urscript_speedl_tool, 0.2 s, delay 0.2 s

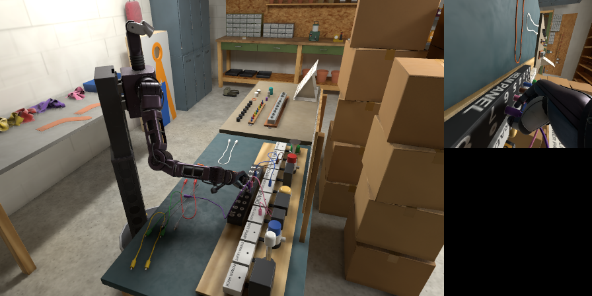R 104 776 977, 75 65 -15, 17 3 99, 9, tips 13 24 104, 13 56 105, 6 37 54, -8 36 47, -18 35 43. Base. Camera 838, -1 50 87, 100 2 0

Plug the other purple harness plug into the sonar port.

speedl(in_tool([-0.004, 0.002, -0.046, 0.00, 0.00, 0.00]), a=5)
rq_move(201)
set_thumb([0.000, -0.006, 0.000])
set_index([0.000, 0.005, -0.002])
set_middle([-0.005, 0.001, 0.013])
set_ring([0.000, 0.009, 0.000])
set_little([-0.005, 0.003, -0.005])
set_base([0.000, 0.000, 0.00])
